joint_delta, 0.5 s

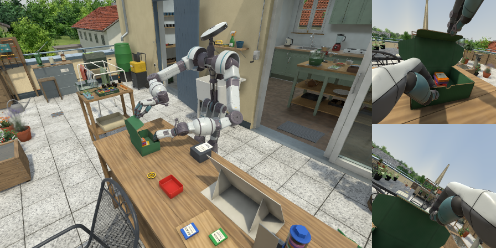R joints 74 25 -83 97 -8 -78 88, 828 13 265, 65 -9 -76, 75 -10 65, 0, tips 21 53 153, 31 66 155, 6 64 154. L joints 32 32 -32 86 71 -33 10, 756 108 70, 13 -69 -72, -96 11 -27, 0, tips 22 -46 152, 25 -65 154, 9 -56 79. Torso joints 570. Base. Camera 1426 1261 934, -57 -66 -49, -75 66 -2

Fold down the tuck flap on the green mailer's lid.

R473495470473429517554500t501504499i500495498m500499499 L501500500500501500498500t498488496i503516493m500501501 B500500500
